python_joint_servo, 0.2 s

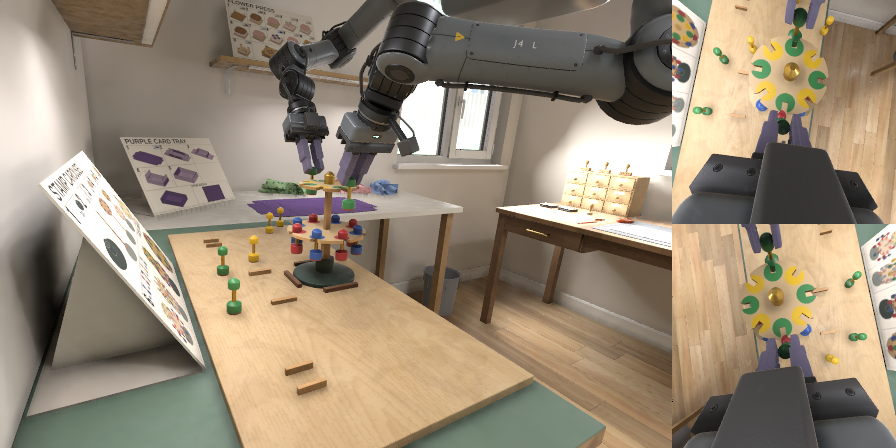R joints 12 64 -43 113 -57 -6 25, 319 -230 251, 1 53 -85, 100 -1 0, 19. L joints 16 14 -45 100 -73 -45 34, 319 -72 251, -1 -53 -85, -100 1 0, 19. Torso joints 775. Base. Camera 690 507 335, -50 -83 -25, -86 50 6
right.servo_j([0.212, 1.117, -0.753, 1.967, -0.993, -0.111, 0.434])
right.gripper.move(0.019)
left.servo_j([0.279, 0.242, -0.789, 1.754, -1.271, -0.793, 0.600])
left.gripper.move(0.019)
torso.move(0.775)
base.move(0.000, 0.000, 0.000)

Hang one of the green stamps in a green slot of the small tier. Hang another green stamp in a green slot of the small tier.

right.gripper.move(0.017)
left.servo_j([0.280, 0.240, -0.789, 1.750, -1.271, -0.793, 0.599])
left.gripper.move(0.017)
